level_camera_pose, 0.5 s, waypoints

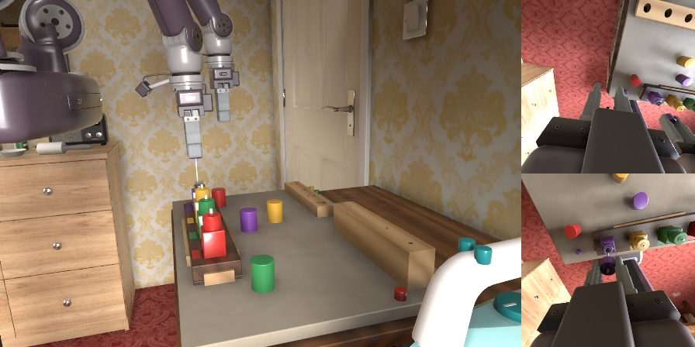R -144 117 765, 2 100 0, 25 -1 -97, 27. L -101 64 984, 1 100 1, 24 0 -97, 27. Base. Camera 291, -1 22 98, 100 4 0
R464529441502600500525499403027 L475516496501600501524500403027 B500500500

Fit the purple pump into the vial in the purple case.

R464541441502600500525500403000
